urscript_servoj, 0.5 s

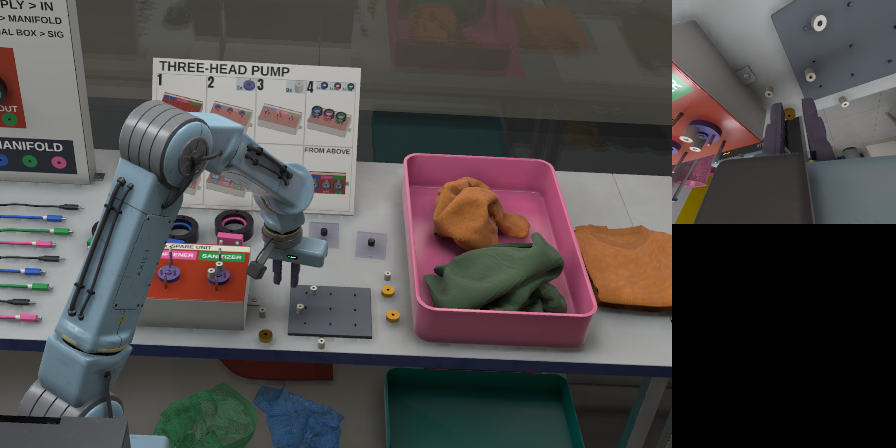R joints 34 28 -2 109 -12 51 -38, 446 -272 84, 0 0 -100, -21 -98 0, 19. Torso joints 471. Camera -809 -322 1177, 79 -3 -61, 1 -100 5
servoj([0.5865, 0.4819, -0.0363, 1.8981, -0.2096, 0.8900, -0.6610])
rq_move(189)
set_torso([0.471])

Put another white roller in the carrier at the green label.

servoj([0.6410, 0.5680, -0.0371, 1.8825, -0.1765, 0.8067, -0.6449])
